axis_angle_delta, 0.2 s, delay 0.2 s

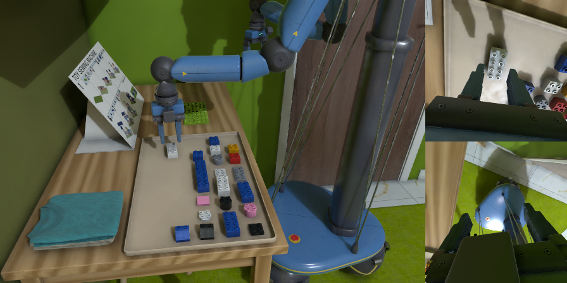R 326 -266 158, 0 1 -100, -63 -78 0, 94. L 526 321 61, 0 0 -100, -92 -39 0, 41. Base. Camera 194 1153 574, 20 -84 -51, -98 -22 -2

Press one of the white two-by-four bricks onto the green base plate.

right position: 0.0 0.0 0.0
left position: 0.0 0.0 -1.5; rotation: 0.52 -0.75 -0.40 0.2
base: 0.0 0.0 0.0
